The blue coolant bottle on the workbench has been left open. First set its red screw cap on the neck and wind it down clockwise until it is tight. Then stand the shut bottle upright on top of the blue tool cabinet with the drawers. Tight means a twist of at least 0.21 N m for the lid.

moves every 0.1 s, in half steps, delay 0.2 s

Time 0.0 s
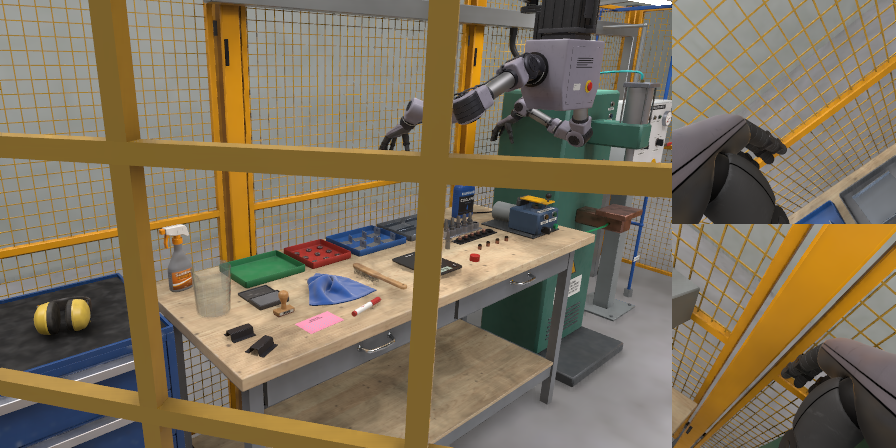C517 R715596932500600500437500577096t515488623i526605624m505606625r484606622l460602603e781579857 L562592791500600500563500422096t515512623i526395624m505394625r484394622l460398603e608536695

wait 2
Lr501511501l500502501
Lr504542494l505524507
Lr505563467l511553495
Lr503550447l512560467
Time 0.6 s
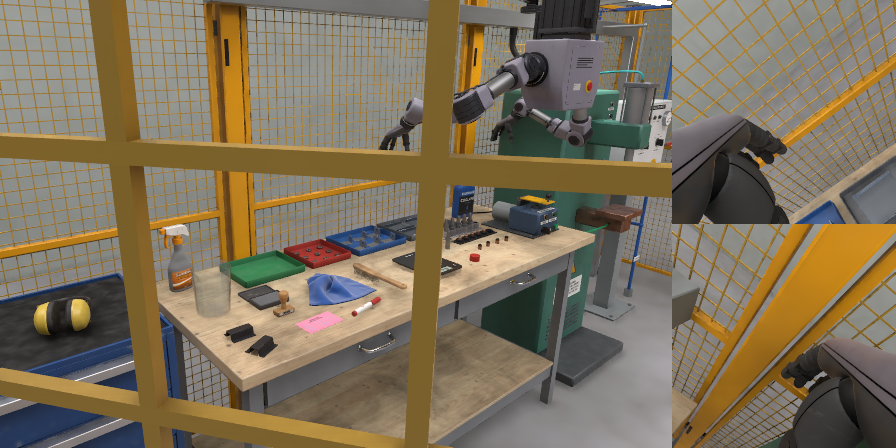C517 R715596932500600500437500577096t515488623i526605624m505606625r484606622l460602603e781579857 L562592791500600500563500422096t515512623i526395624m505394625r484396622l460398603e608536695

Lr501522457l507538454
Lr500504479l501510466
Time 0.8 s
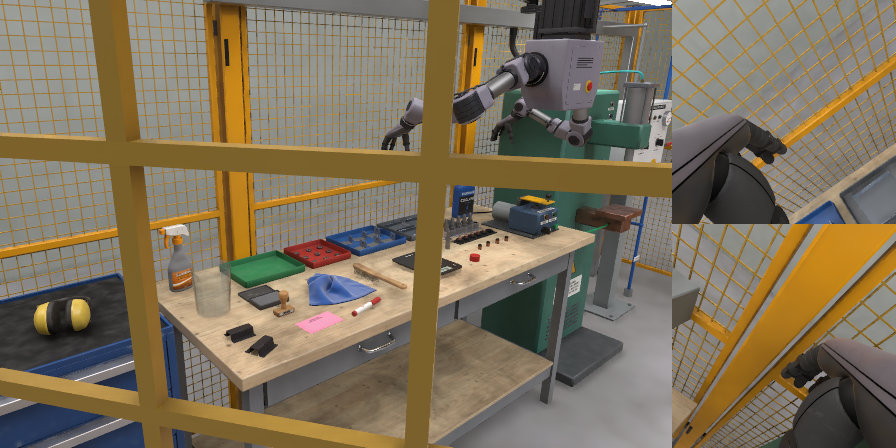C517 R715596932500600500437500577096t515488623i526605624m505606625r484606622l460602603e781579857 L562592791500600500563500422096t515512623i526395624m505394625r488438614l466425610e608536695

Lr500501493l499499485
Lr500500495l500499494
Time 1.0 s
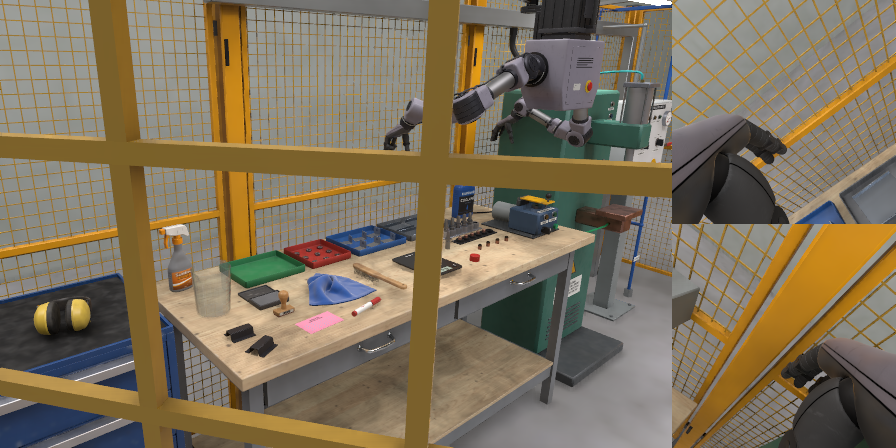C517 R715596932500600500437500577096t515488623i526605624m505606625r484606622l460602603e781579857 L562592791500600500563500422096t515512623i526395624m505394625r489460574l473463577e608536695

R493502493499500503500 L507514496t500497501i500503501m500504500l500500496
R486504481499498506500 L517534489502500499500t500493501i499507501m500507500
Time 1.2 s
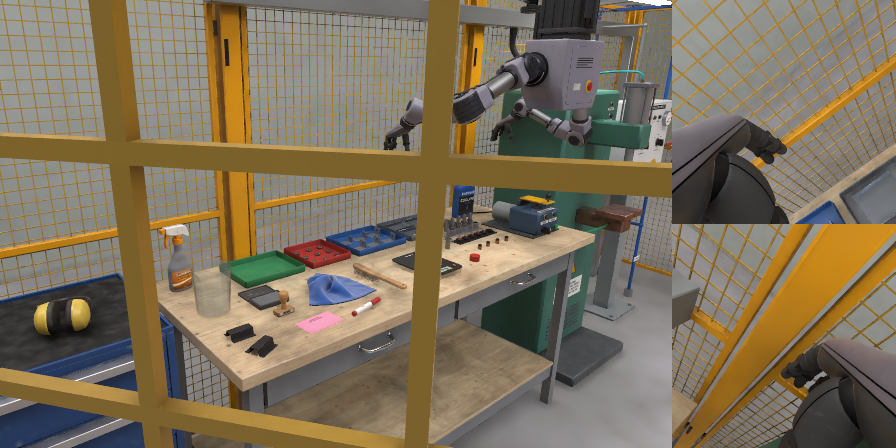C517 R715596932500600500437500577096t515488623i526605624m505606625r484606622l460602603e781579857 L562592791500600500563500422096t515512623i526395624m505394625r489461569l473462563e608536695

R473508465496496509500 L532562480503500498500t500490501i499510501m500510500
R463510452494492513500 L546586471506498498500t500494500i500505500m500505500
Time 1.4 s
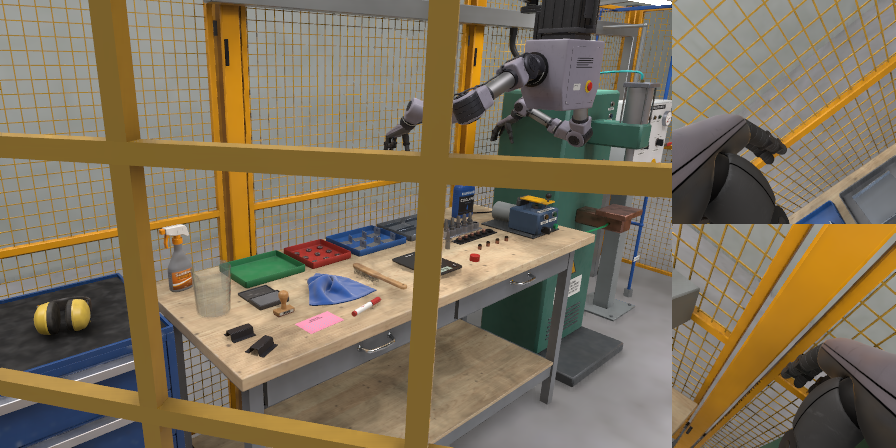C517 R715596931499600500437500577096t515488623i526605624m505606625r484606622l460602603e780579856 L563593791500600500563500422096t515512623i526395625m505395625r489460566l473462560e608537695

R456514445491490515500 L557600466507496500500t500495500i500503500m500505500
R455516443489490516500 L560600464507494500500t500493501i500503500m500504500
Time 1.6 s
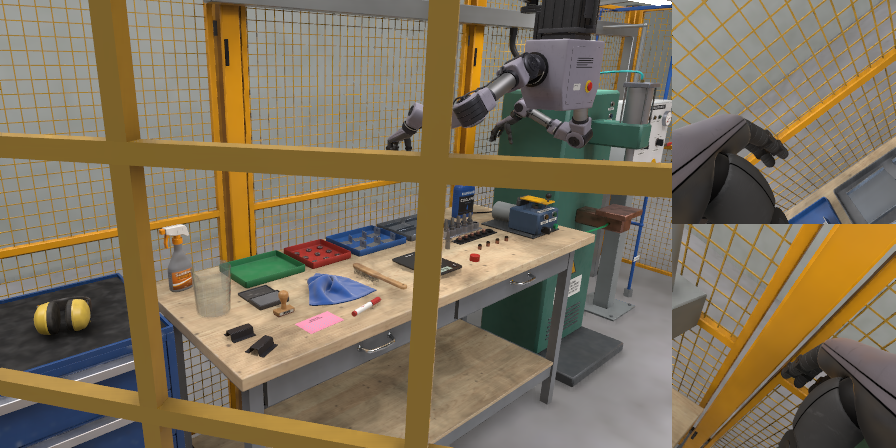C517 R712597928496600499436499577096t515488623i526605624m505606625r484606622l460602603e780580854 L566598789501600501563500422089t515505624i525402626m505401625r489460566l473462560e612540693

R451516448485488517500 L561598466507494500500t500482501i499509501m500509500r500500497l500500498
R448520448480484517500 L567600465506494501500t500499500i500499500m500501500r500499500l500501500
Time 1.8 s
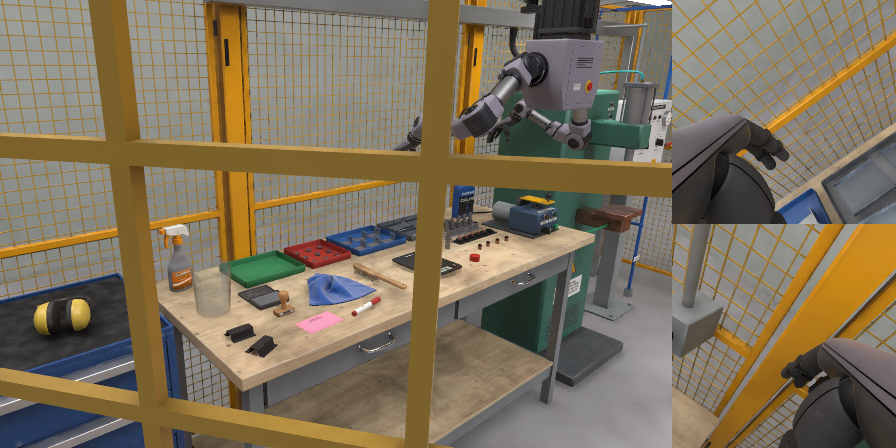C517 R707598922491600496433497574096t515488623i526605624m505606625r484606622l460602603e777583850 L571609785501600504564502423084t515502624i525404626m505403625r489460566l473462560e621548691

R451526453477482519500 L571598470503492501500t500505499i500498499m500498500r500500501
R451530455475482520500 L571596474498492501500l500500501
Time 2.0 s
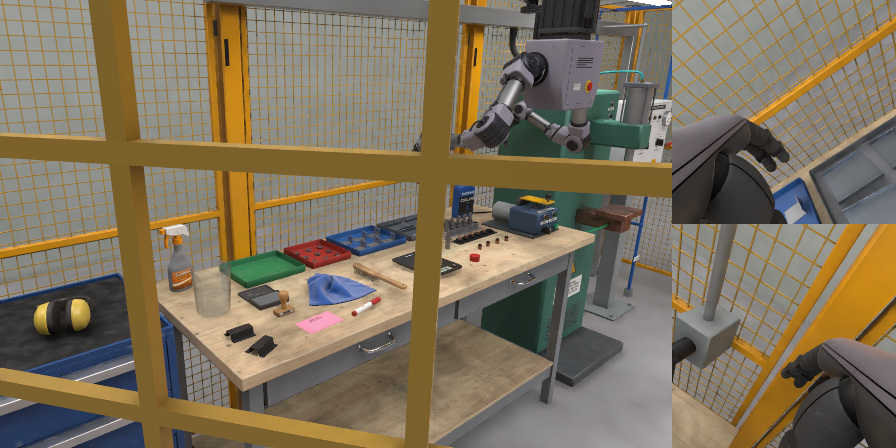C517 R702600916485598491430497572096t515488623i526605624m505606625r484606622l460602603e775585847 L577619782501600506566504425073t515495625i525408626m505408625r489460565l473462559e632557690

R458526463477484519500 L565586483494492502500
R465520467480488517500 L555572489491494501500t500502500
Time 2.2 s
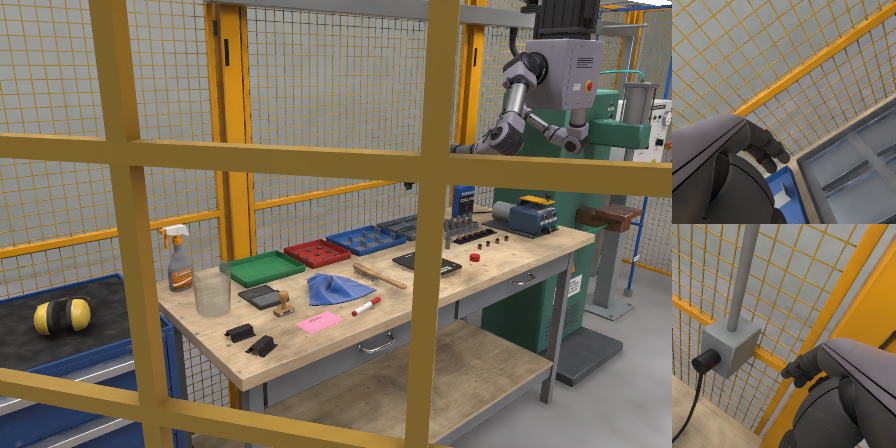C517 R696602911480596482426497567096t515488623i526605624m505606625r484606622l460602603e772586845 L585629778500600507568505427074t515496625i525406626m505407625r489460566l473463559e645564690

R475514476485492514500 L541552493492494498500
R484512482489494509500 L527536495492496498500
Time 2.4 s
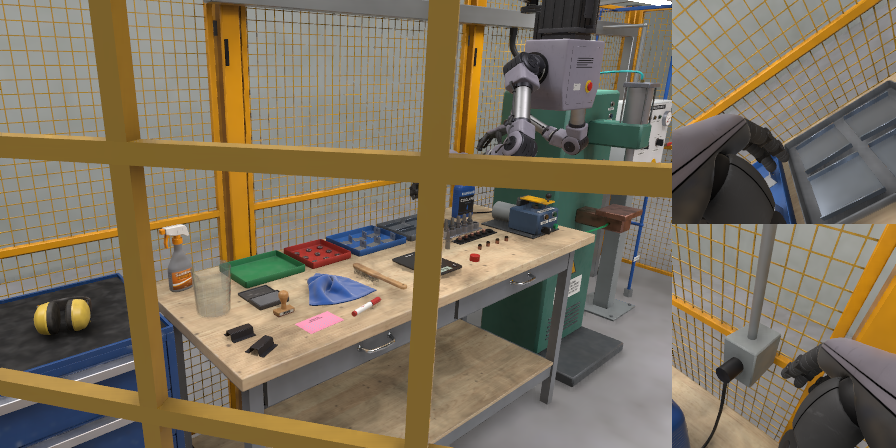C517 R692605907475593472422498563096t515488623i526605624m505606625r484606622l460602603e771586844 L592638776499600505570504428079t515500624i525406625m505406625r489460566l473463559e658571694

R492506491494496506500 L515520498494498499500
R496502498
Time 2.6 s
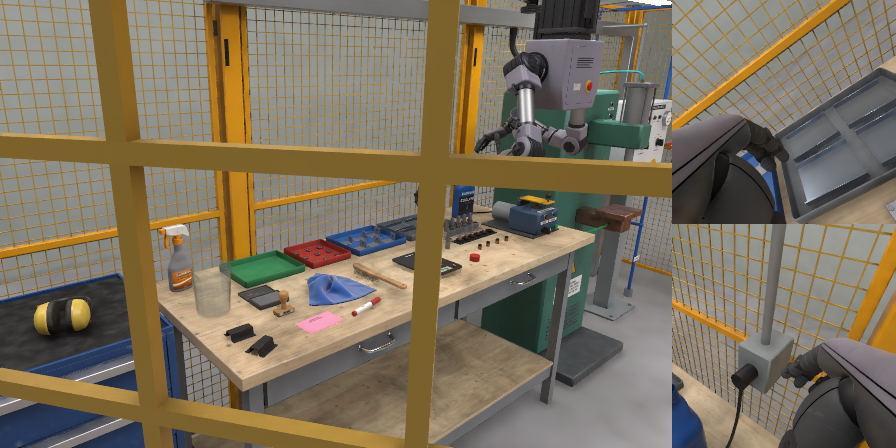C517 R689606904471590466420497561096t515488623i526605624m505606625r484606622l460602603e771586844 L596644775499600502571502430080t515501624i525406625m505406625r489460566l473463559e665575698

hold
hold
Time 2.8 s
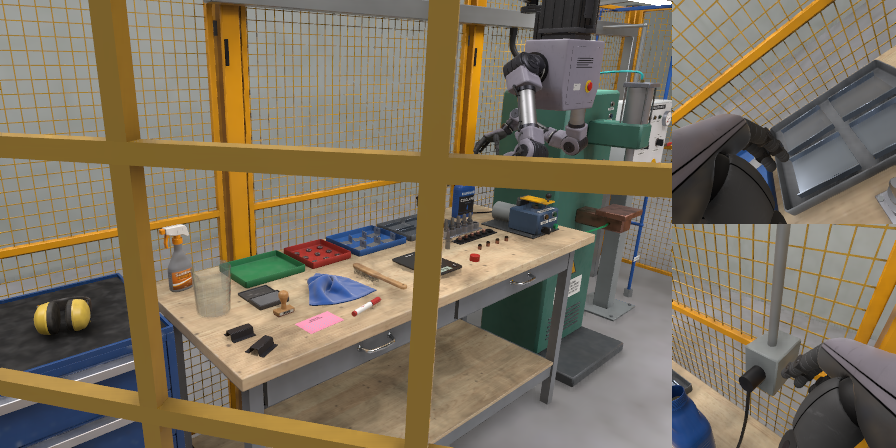C517 R688607902470588464419497559096t515488623i526605624m505606625r484606622l460602603e771586844 L598647775500600500572500430080t515501624i525406625m505406625r489460566l473462559e668576700

hold
B495500505
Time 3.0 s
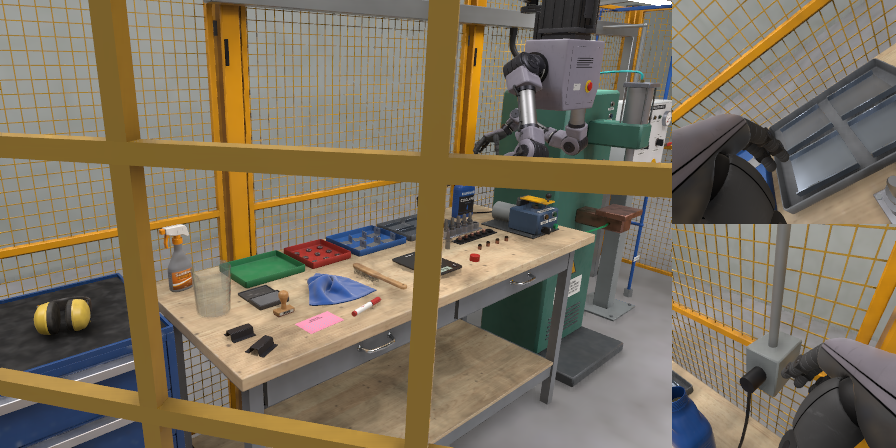C517 R687607902469588464419496559096t515488623i526605624m505606625r484606622l460602603e771586844 L598647775500600500572500430080t515501624i525406625m505406625r489460566l473462559e668576700

B484499519
B468497538
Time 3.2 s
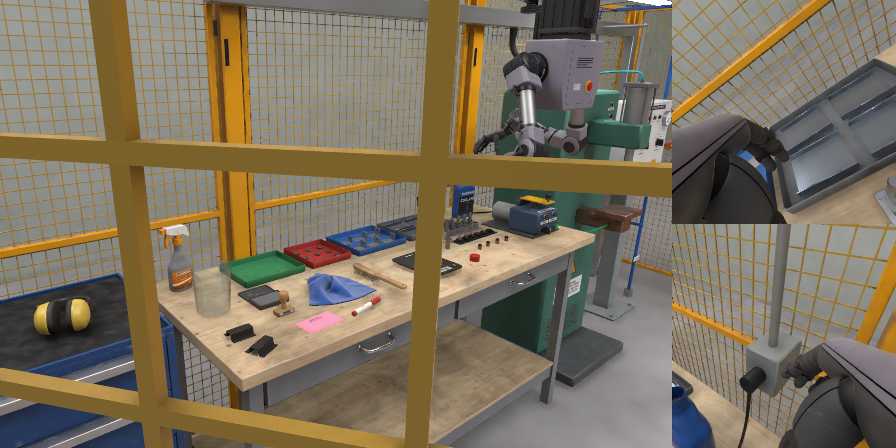C517 R687607902469588464419496559096t515488623i526605624m505606625r484606622l460602603e771586844 L598647775500600500572500430080t515501624i525406625m505406625r489460566l473462559e668576700

B454494554
B446493563
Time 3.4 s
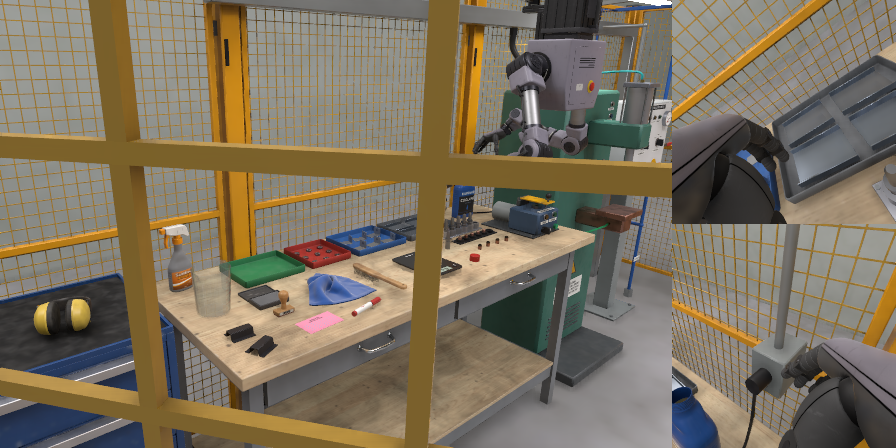C517 R686607899470588463418496556096t515488623i526605624m505606625r484606622l460602603e771586843 L601647768500600500574500433080t515501624i525406625m505406625r489460566l473462559e671576697

B444493566
B449494561
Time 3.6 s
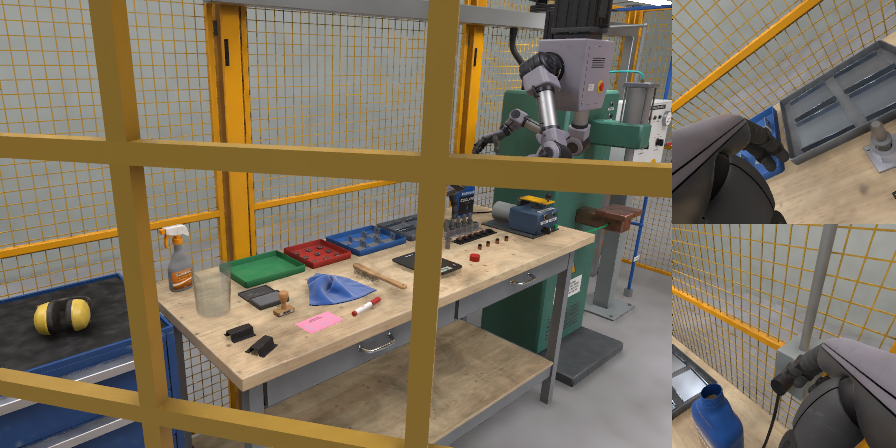C517 R683607888474588460413496549096t515488623i526605624m505606625r484606622l460602603e772586841 L609647751500600500579500439080t515501624i525406625m505406625r489460566l473462559e684576688

B457495551
B471497534
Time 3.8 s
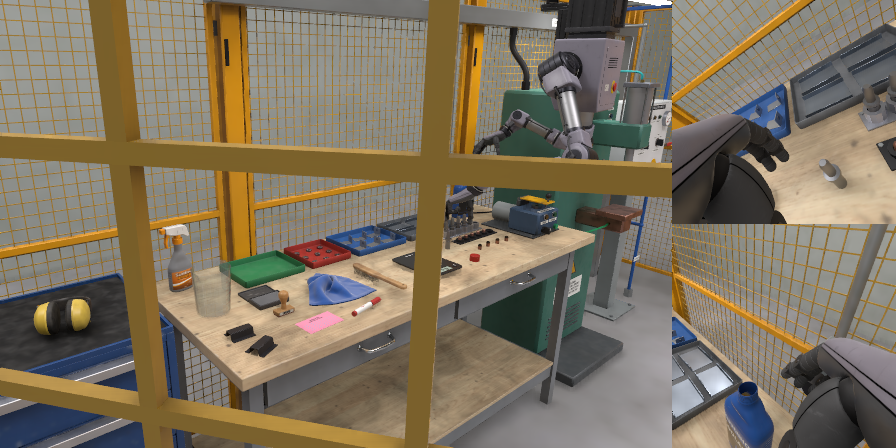C517 R681607876478588458409496541096t515488623i526605624m505606625r484606622l460602603e774586837 L621647733500600500585500447080t515501624i525406625m505406625r489460566l473462559e700576676

B487499516
hold
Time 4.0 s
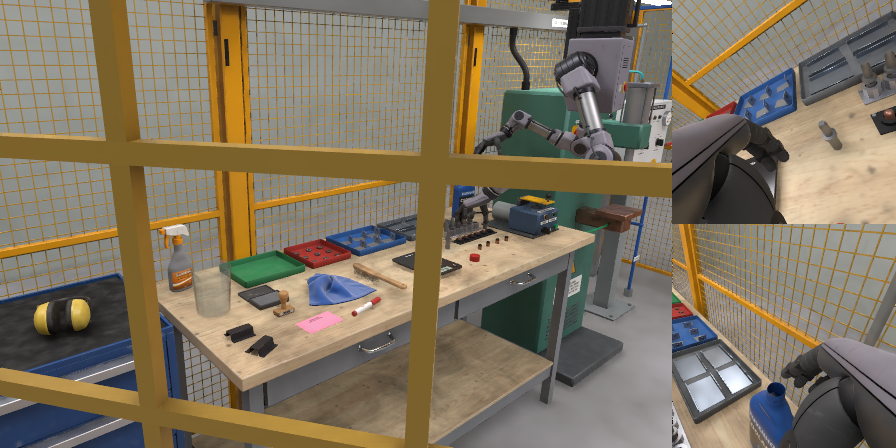C517 R681607867481588457406497535096t515488623i526605624m505606625r484606622l460602603e776586835 L630647720500600500588500453080t515501624i525406625m505406625r489460566l473462559e715576669

hold
hold
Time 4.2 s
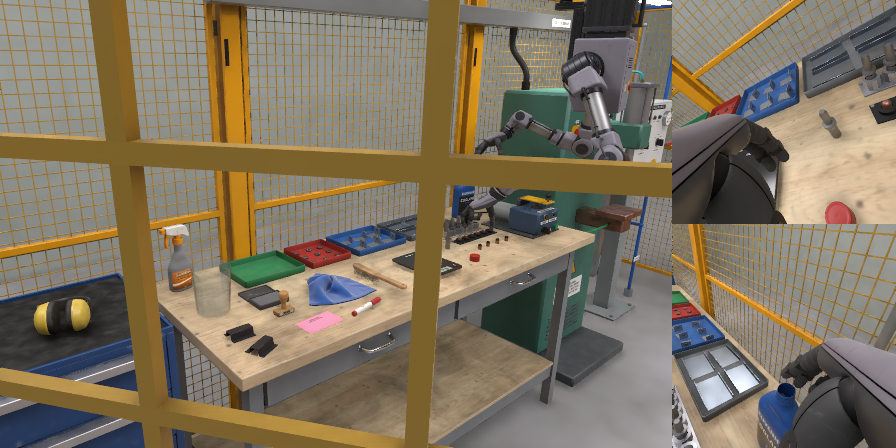C517 R680607865481588456406496533096t515488623i526605624m505606625r484606622l460602603e777586834 L633647717500600500589500454080t515501624i525406625m505406625r489460566l473462559e721576666

hold
hold
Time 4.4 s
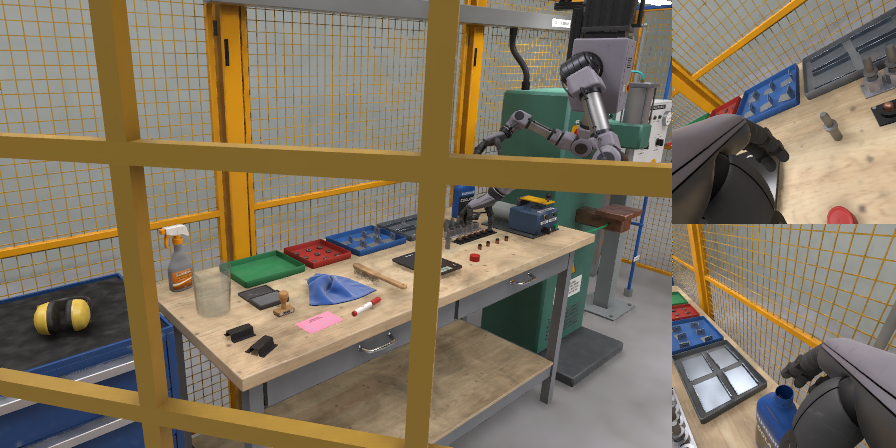C517 R680607866481588456406496533096t515488623i526605624m505606625r484606622l460602603e777586834 L632647718500600500589500454080t515501624i525406625m505406625r489460566l473462559e721576666

R497518514489500502500 L500506500
R494540532477502505500 L500514500
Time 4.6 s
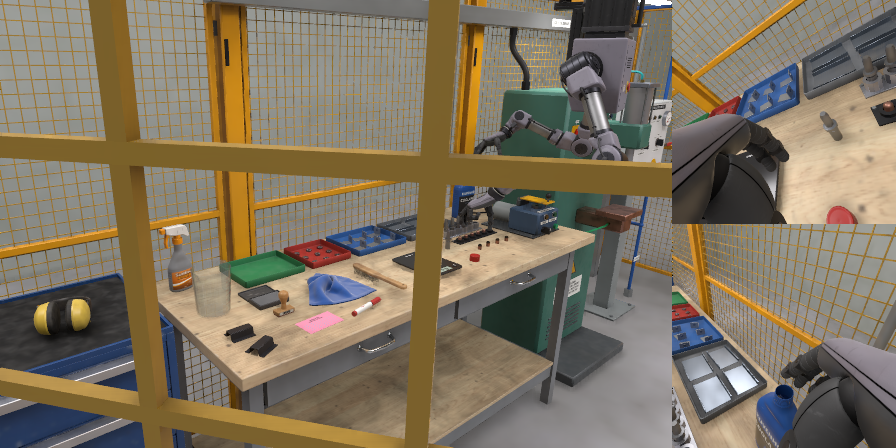C517 R680607866481588456406496533096t515488623i526605624m505606625r484606622l460602603e777586834 L632647718500600500589500454080t515501624i525406625m505406625r489460566l473462559e720576666

R495562553464508511500 L499524503
R501578561457516518500 L499530503
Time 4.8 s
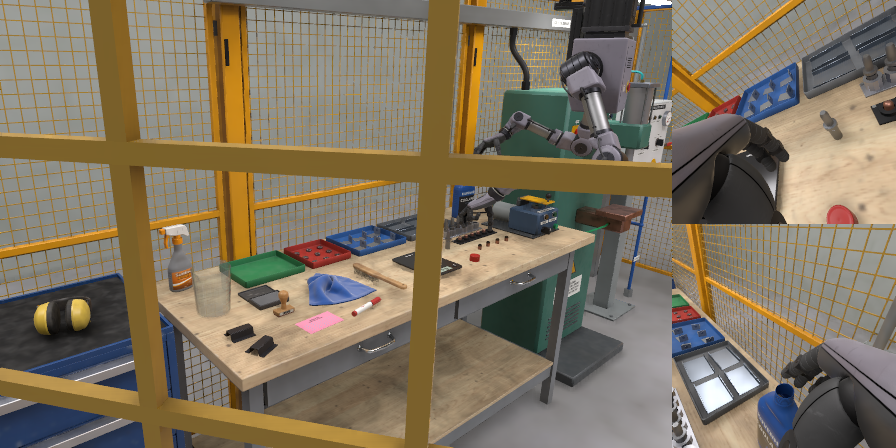C517 R679610867480586452406497533096t515488623i526605624m505606625r484606622l460602603e777586835 L632648717500600500589500454080t515501624i525406625m505406625r489460566l473462559e720576667

R509584563453526523500 L501534502
R513582558455536526500 L500532500
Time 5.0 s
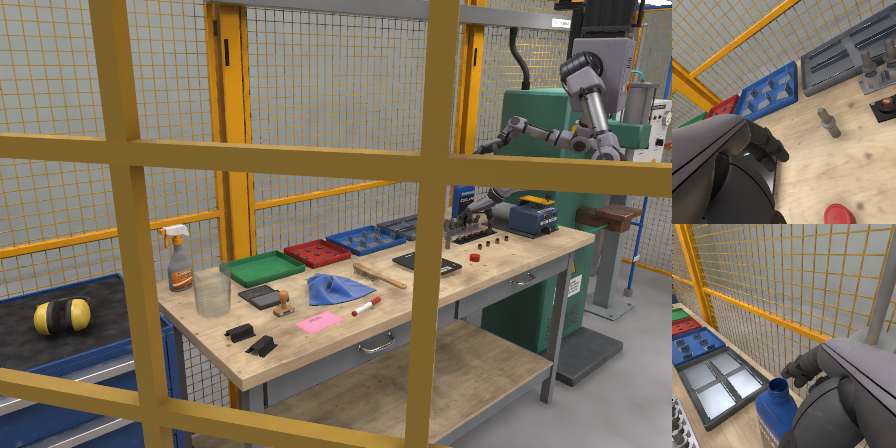C517 R679616872475577442407498537096t515488623i526605624m505606625r484606622l460602603e777584840 L632650718500600500589500454080t515501624i525406625m505406625r489460566l473462559e721577668

R509582549459544526500 L500532500
R502576534466548524500 L500532500
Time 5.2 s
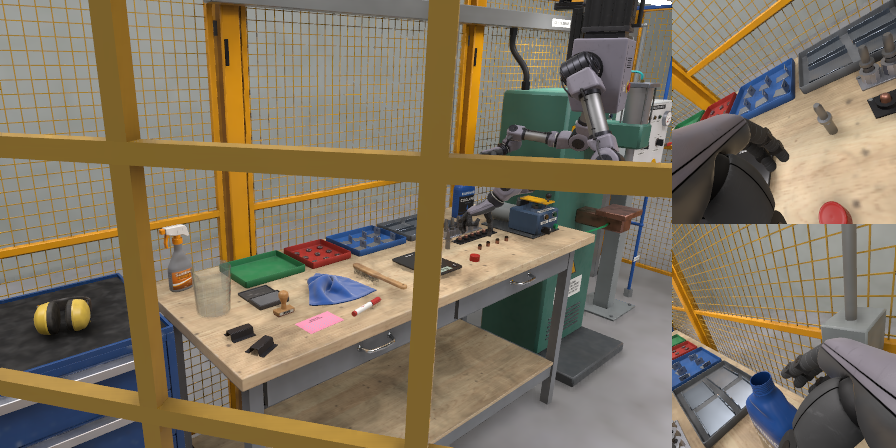C517 R679624878463564433411497546096t515488623i526605624m505606625r484606622l460602603e778581845 L632654718500600500589500454080t515501624i525406625m505406625r489460566l473462559e721578670

R489566521473544517500 L498528501
R480550510481536512500 L499522498
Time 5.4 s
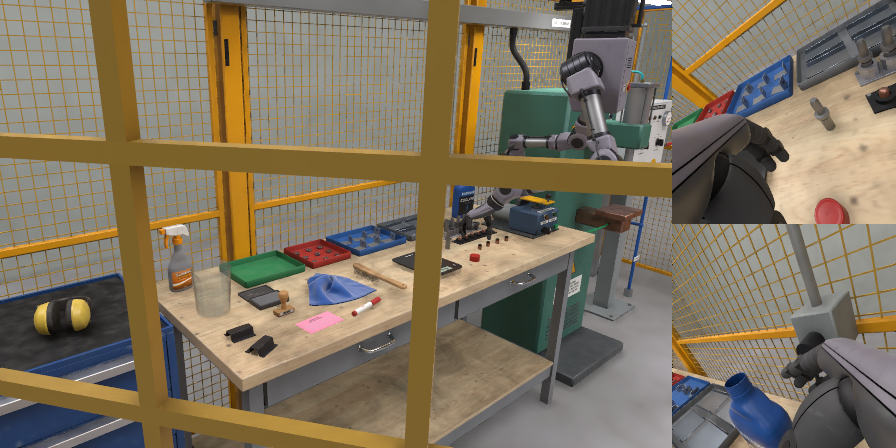C517 R680632883447550432420496560096t515488623i526605624m505606625r484606622l460602603e778581847 L632657718500600500589500454080t515501624i525406625m505406625r489460566l473462559e721579672

R474534504487528506500 L498514501
R479522501492518503500 L501510502
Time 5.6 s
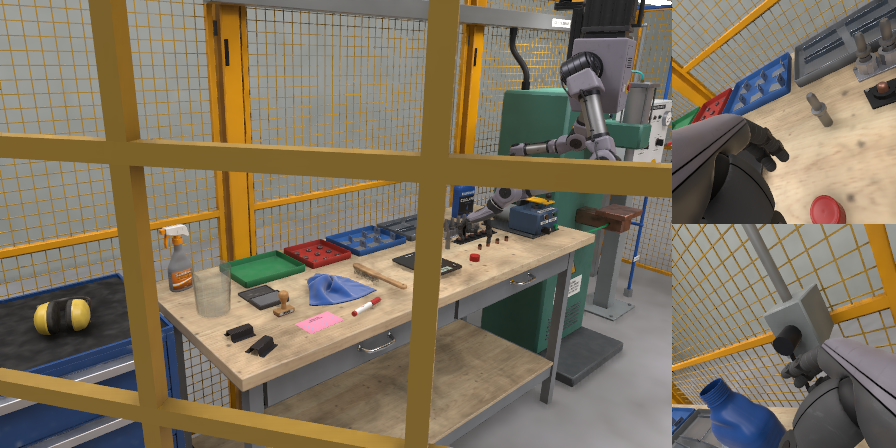C517 R678637885434541437430498571096t515488623i526605624m505606625r484606622l460602603e776581846 L632660718500600500589500454080t515501624i525406625m505406625r489460566l473462559e721581674

R486512500496510500500
L500502500
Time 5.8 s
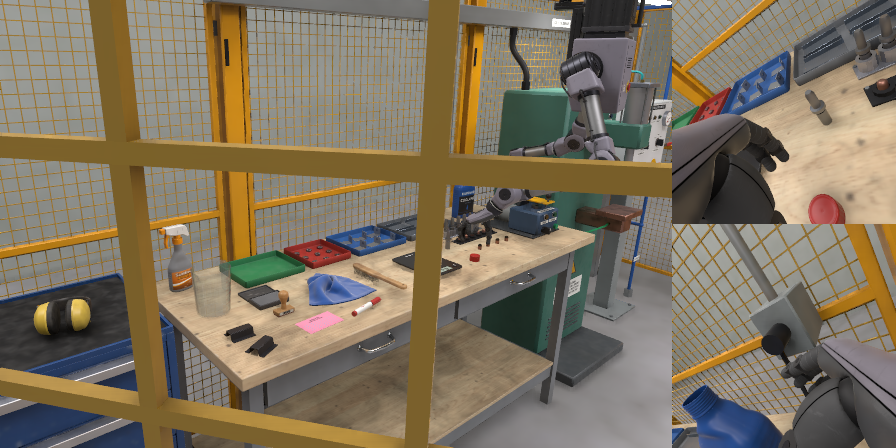C517 R675640886428537441436499577096t515488623i526605624m505606625r484606622l460602603e773582844 L632661718500600500589500454080t515501624i525406625m505406625r489460566l473462559e720581675

hold
hold
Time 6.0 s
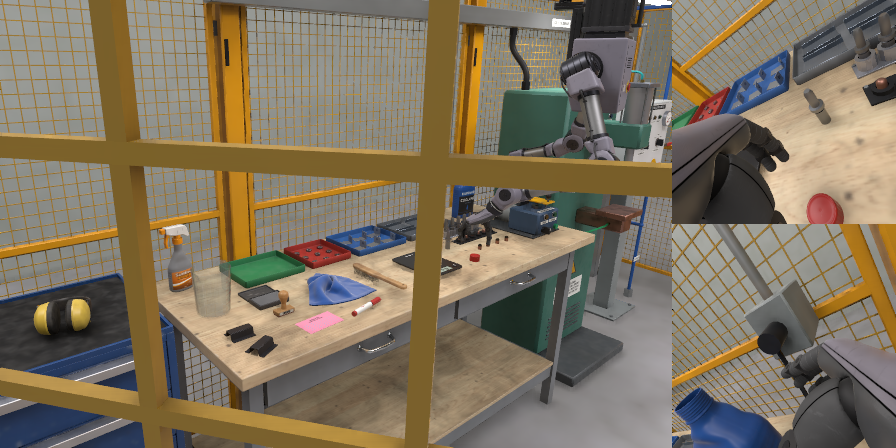C517 R674641886426536443438500579096t515488623i526605624m505606625r484606622l460602603e771583844 L632662718500600500589500454080t515501624i525406625m505406625r489460566l473462559e720581675

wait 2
R501500502
hold
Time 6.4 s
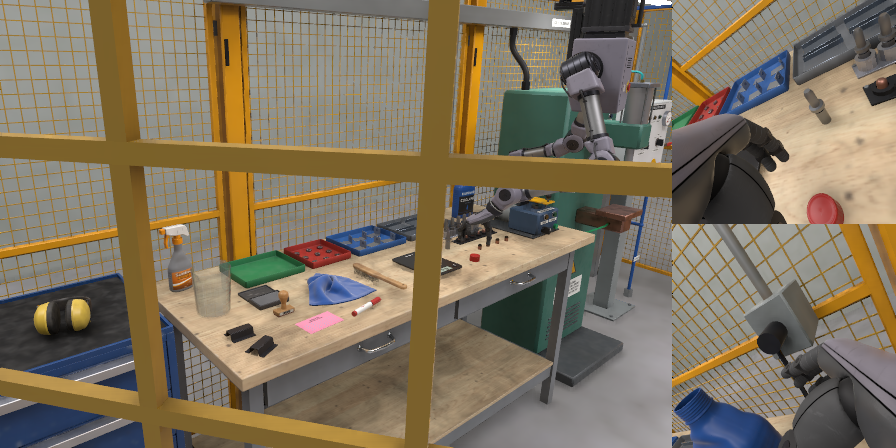C517 R674641886426536443439500579096t515488623i526605624m505606625r484606622l460602603e771583843 L632662718500600500589500454080t515501624i525406625m505406625r489460566l473462559e720581675

hold
hold
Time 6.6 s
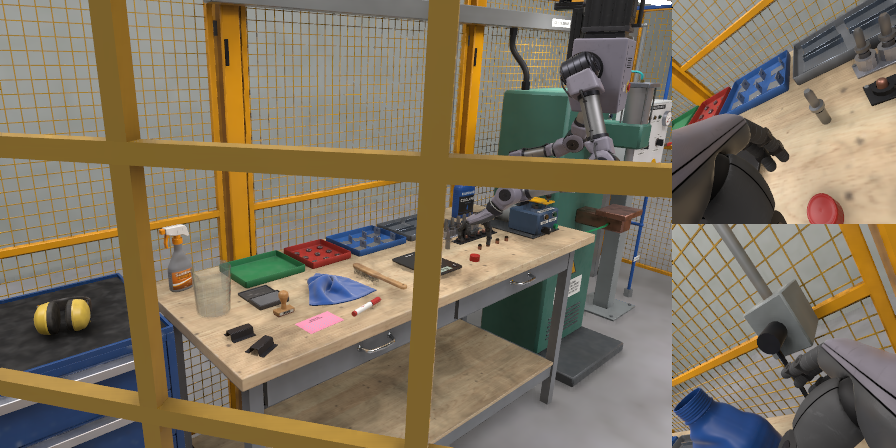C517 R674641886427536443439500579096t515488623i526605624m505606625r484606622l460602603e771583843 L632662718500600500589500454080t515501624i525406625m505406625r489460566l473462559e720581675

R487506487500502500500t500503501i500497501m500497500r500497500l501498501 L502512503t500496500i499505500m500504500
R472516470500504500500t500507501i499493501m500493500r501493500l501495503 L504528507t500493500i499509500m500507500
R450526451500506500500t500510501i499491501m500490500r501490500l502493503 L504548507t500490500i499511500m500510500
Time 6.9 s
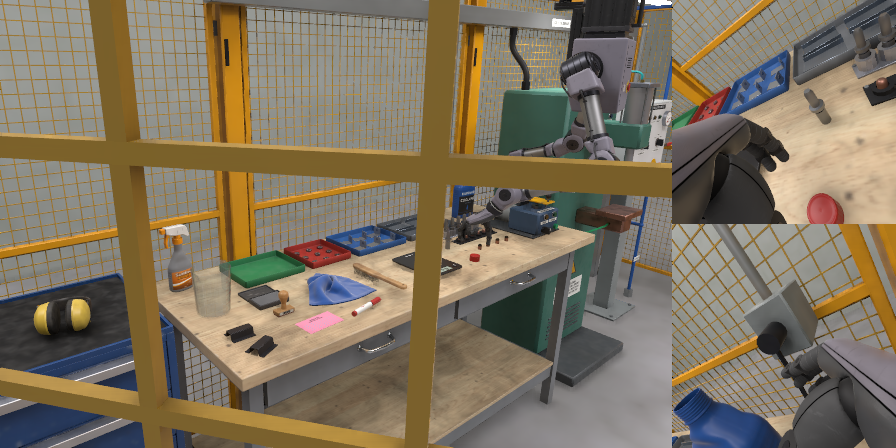C517 R674641886427536443439500579096t515488623i526605624m505606625r484606622l460602603e771583844 L632662718500600500589500454080t515501624i525406625m505406625r489460566l473462559e720581675

R439532444500508500500t500510500i499490500m500489500r501490500l501494503 L505560504t500489500i499511500m500510500
R439530449t500510500i499490500m500489500r501490500l501494503 L502556503t500489500i499511500m500511500
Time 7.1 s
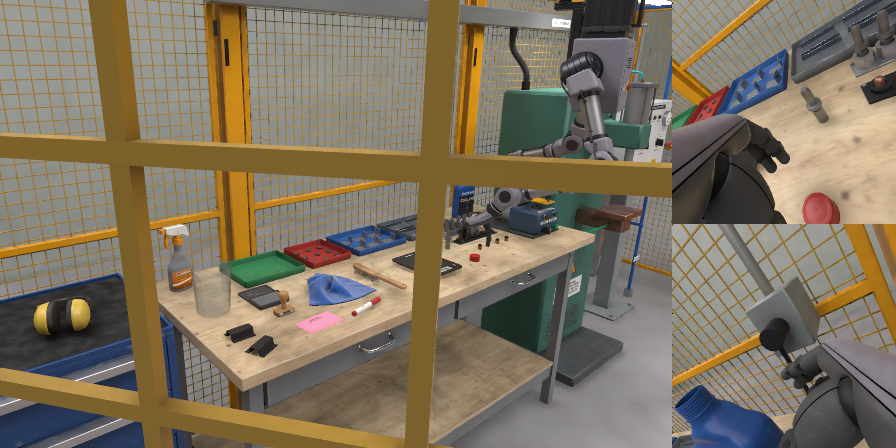C517 R671643883426536444440500580096t515491624i526602626m505603625r484603622l461600604e770584841 L632664719500600500589500454072t515497624i524411625m505409625r489460566l473462559e720582677

R448526459t500510500i499490500m500489500r501490500l501494503 L501546502t500489500i499511500m500511500
R465518475t500511500i499490500m500489500r501489500l502492502 L501532502t500490500i499511500m500511500
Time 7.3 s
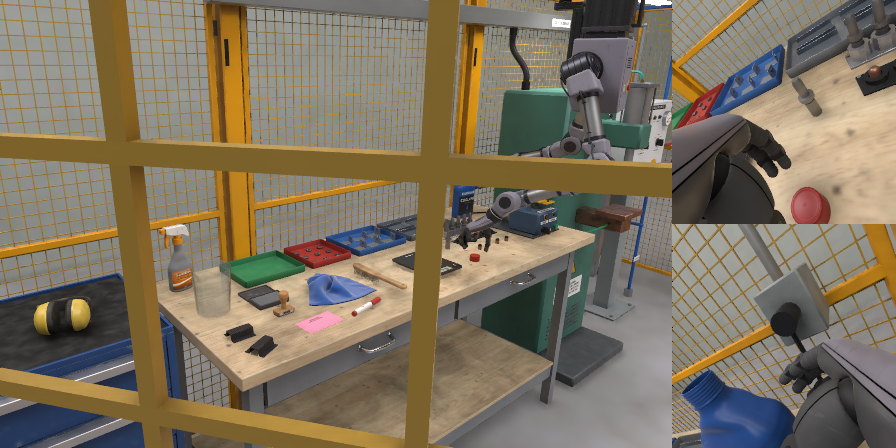C517 R665646878424536446442500581083t515498624i525595626m505596625r485596622l462595607e765586837 L633671719500600500589500454059t515491624i524418625m505416625r489460566l473462559e720584681

R478510483t500511500i499490500m500489500r501489500l502491501 L501520502t500490500i499511500m500511500
R487506491t500512500i499489500m500489500r501489500l502492500 L500510500t500490500i500504500m500507500
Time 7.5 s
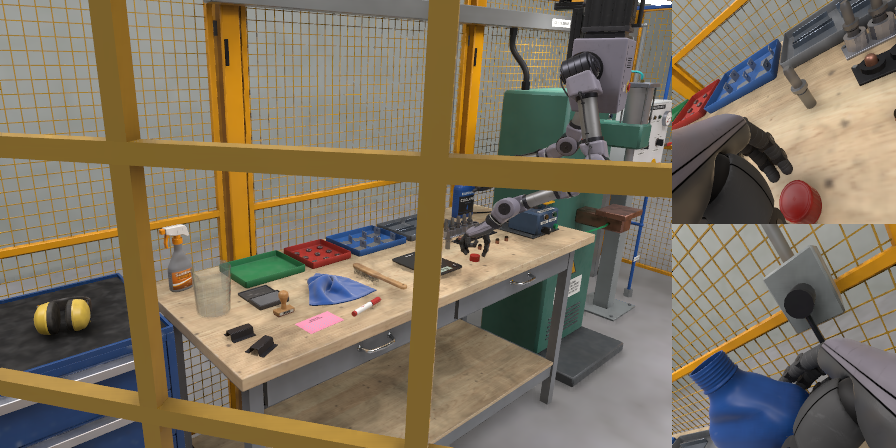C517 R659649873424536446442500582070t515504624i524588626m505589625r485590622l463592608e759586835 L633676719500600500589500454045t515484624i523425625m505423625r489460566l473462559e718585683

R496502498t500501500i499494500m500493500r501494500l502492499 Lt500503500i500498500m500505500
Rt501516498i500494499m500498499r500498500 Lt501491498i500504499m500503499r500500499
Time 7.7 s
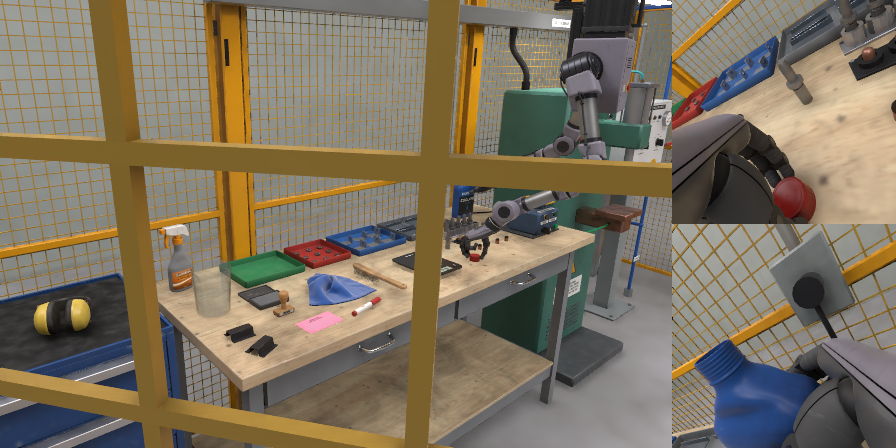C517 R657650872424536446442500582057t515511624i524582626m505582625r486582622l464585610e757586835 L633678720500600500589500454035t515480625i523430625m505430625r489460566l473462559e718586685

Rt502535492i499487497m500495498r500497499 Lt503474492i499513496m500511495r500500497l500500498
Rt504547485i499480495m500491497r500495499l500498500 Lt504458484i498521494m500518492
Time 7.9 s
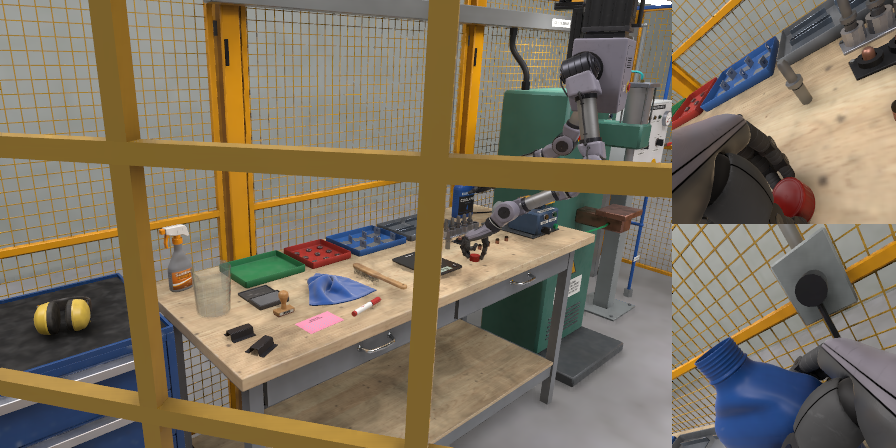C517 R656650872424536446442500582054t515510625i523579626m505579626r486579622l465579610e756586835 L633678720500600500589500454034t515480625i523430625m505431626r489460566l473462559e718586685

Rt504545487l500497500 Lt505457482i498522493m500520491r500500497l500500497
Rt504546485i498476495m500486497l500496500 Lt504463486i498519494m500517493r500500497
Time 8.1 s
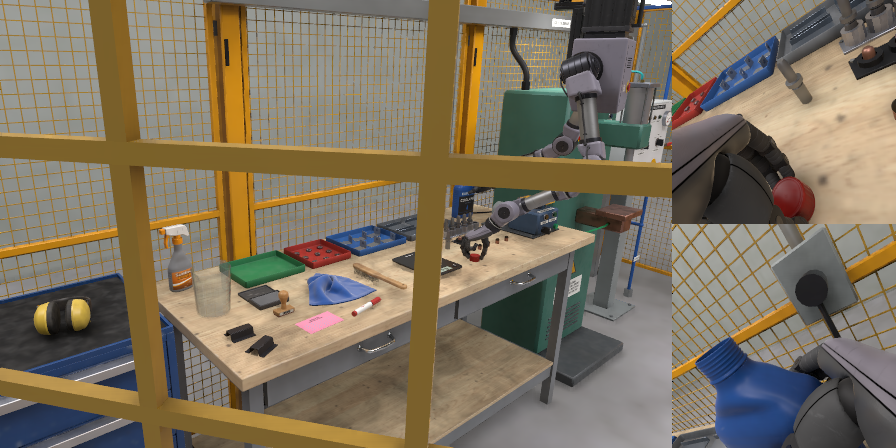C517 R656650871424536446442500582052t515512624i523579625m505580625r486579622l465578609e756586835 L633678720500600500589500454032t515479624i522431625m505432625r489460565l473462559e717586685

Rl500496500 Lt505460484i498521493m500519492r500500497l500500498
Lt505458482i498522492m500520491r500500497l500500498
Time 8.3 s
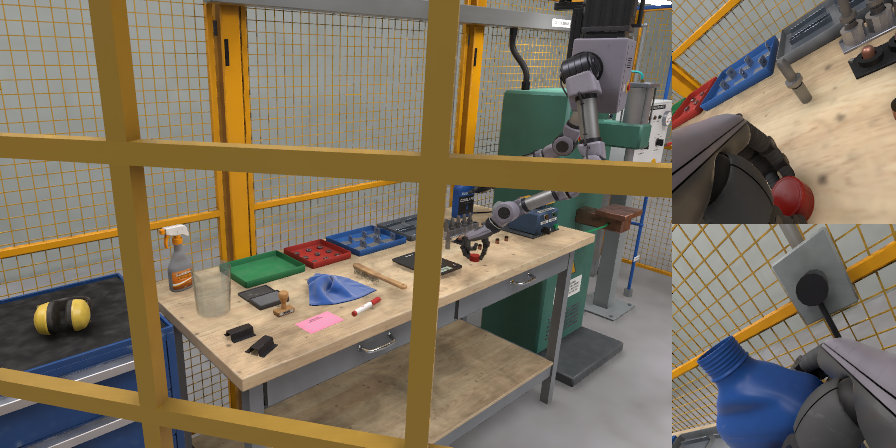C517 R656650871424536446442500582051t515513624i523579625m505580625r486580622l465578609e756586834 L633678720500600500589500454031t514477624i522431625m505432625r489460563l473462557e717586685

Rl500496500 Lr500499497l500500498
Ll500500498
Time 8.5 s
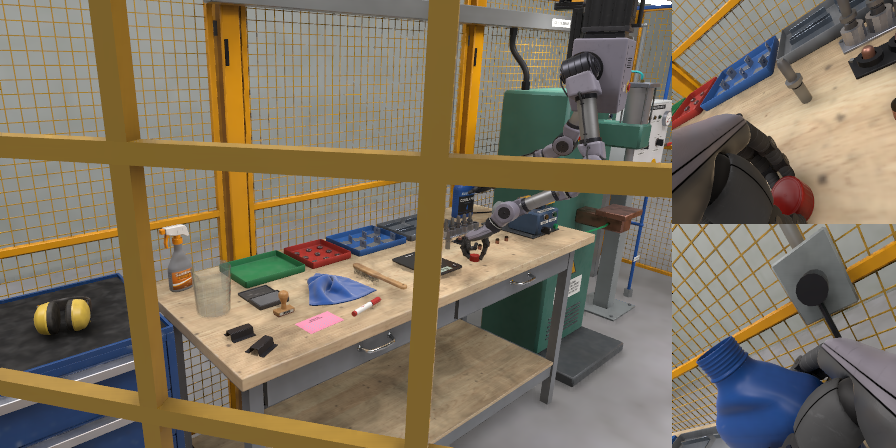C517 R656650871424536446442500582051t515513624i523579625m505579625r486579622l465578609e756586834 L633678720500600500589500454031t514477624i522431625m505432625r489460561l473462556e717586685

Lt506458482r500499497l500499498
R499500498 L500500500
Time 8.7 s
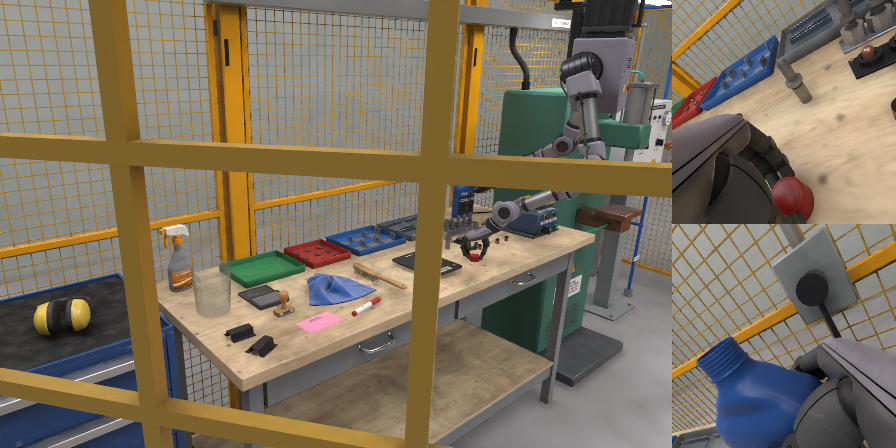C517 R656650871424536446442500582051t515513624i523579625m505579625r486579622l465578609e756586834 L633678720500600500589500454030t514477624i522432625m505432625r489460559l473462555e718586685

R493498493500496500500 L492490505
R486492485500492500500 L479478516r500499499l500499498
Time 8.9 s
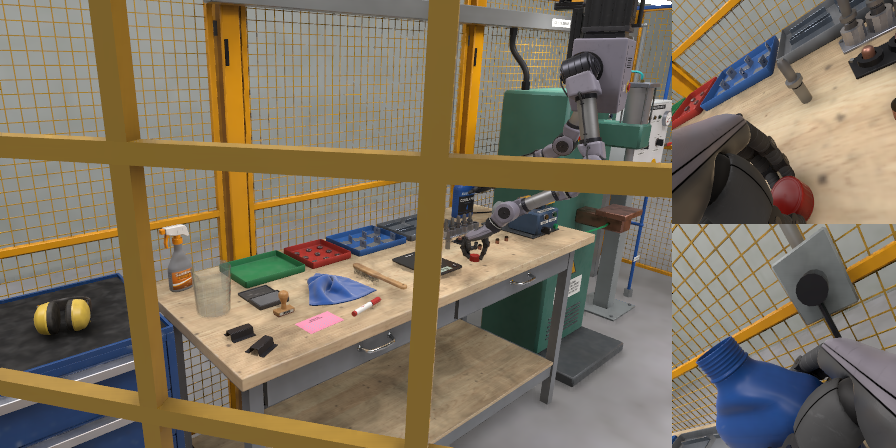C517 R656650871424536446442500582051t515513624i523579625m505579625r486579622l465578609e756586834 L633678720500600500589500454030t514477624i522432625m505432625r488459558l473462553e718586685

R472484475498484501500 L462458526500496500500
R461472468498480501500 L450442536500494500500
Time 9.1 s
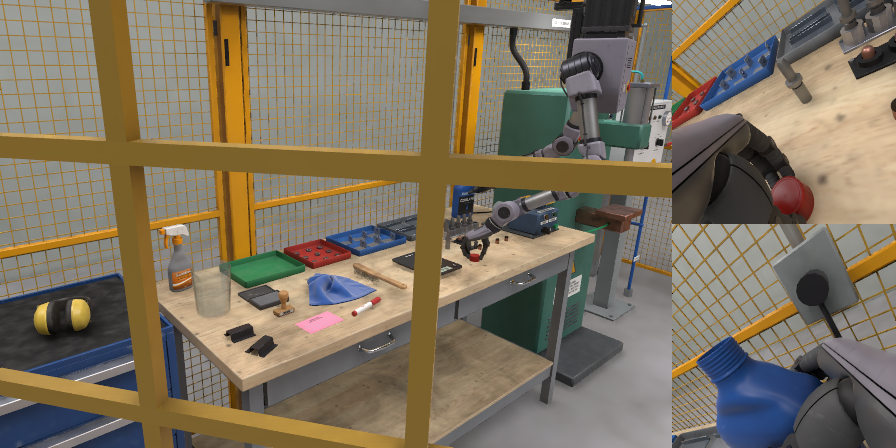C517 R656650871424536446442500581051t515513624i523579625m505579625r486579622l465578609e756586834 L633678720500600500589500454030t514477624i522432625m505432625r488459557l473462553e717586685

R446458468498476501500 L438426551500490500500
R438448468500474500500 L428414562500486500500
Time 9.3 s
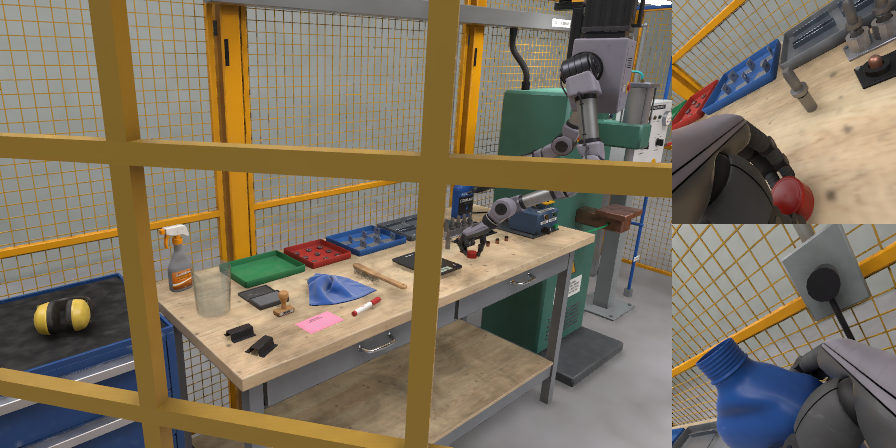C517 R654649868427536442438500578051t514513624i523579625m505579625r486579622l465578609e754586834 L629674722500600500589500455030t514477624i522432625m505432625r488458556l472461551e716586686

R431444470501476502500 L428408569500484500500
R430446471501482502500 L428404574500482500500
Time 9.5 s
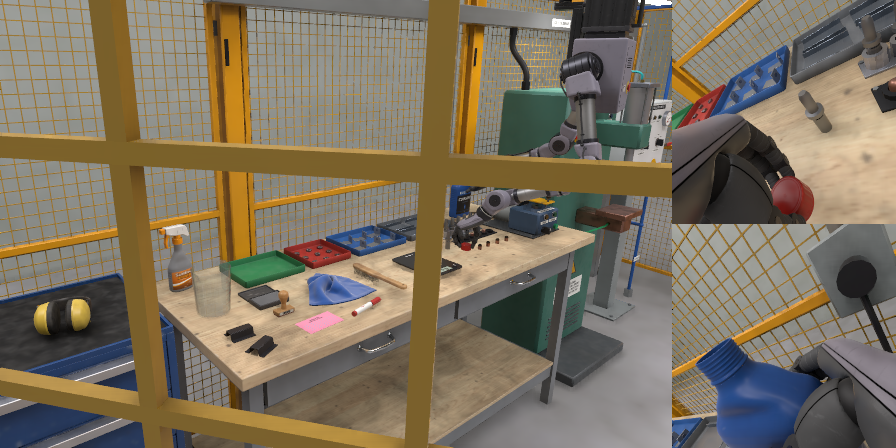C517 R649646864432536436431500573051t514513624i523579625m505579625r486579622l465578609e750585834 L623667727500600500591500458030t514477624i522432625m505432625r488458556l472461551e714587687

R430450471500486500500 L435406577500480500500
R430452471500488500500 L439406579500480500500
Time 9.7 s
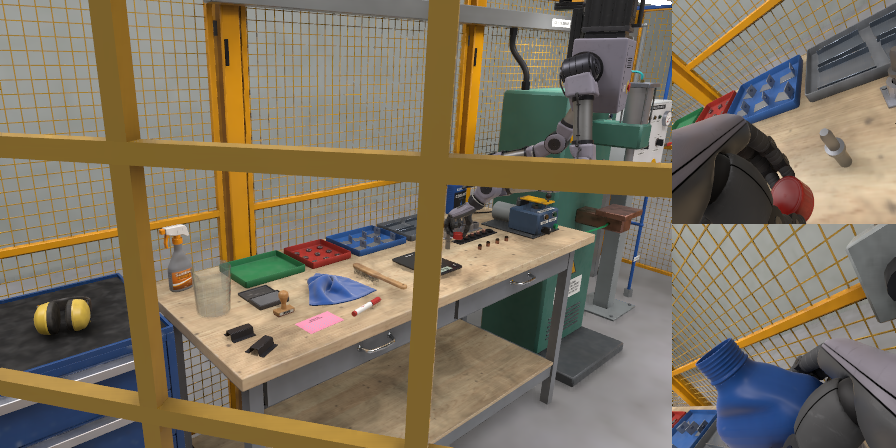C517 R643640861438536430425500566051t514513624i523579625m505579625r486579622l465578609e745583834 L616657734500600500593500463030t514477624i522432625m505432625r488458556l472461551e710589692

R427452470500490500500 L440406581500480500500
R428458468500494500500 L443408578500480500500
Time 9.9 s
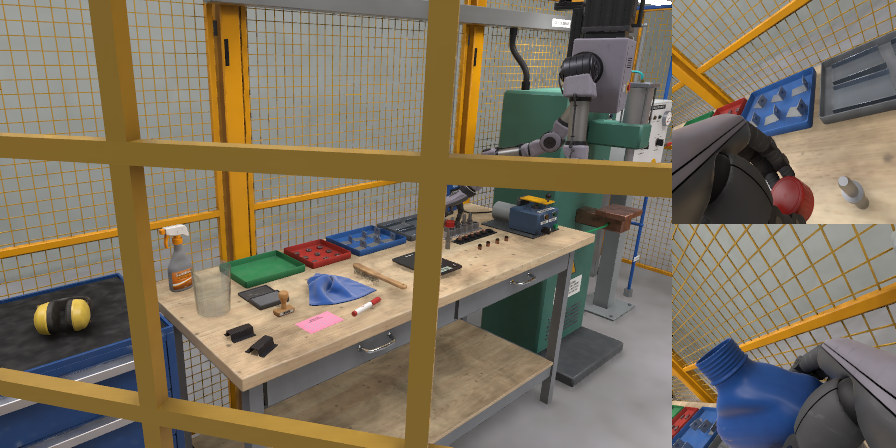C517 R636636857442536427422500562051t514513624i523579625m505579625r486579622l465578609e739582833 L609648742500600500595500470030t514477624i522432625m505432625r488458556l472461551e705590700

R431462461500496500500t506547484l500495501 L446406579500480500500
R429460459501496502500 L447404581498480501500
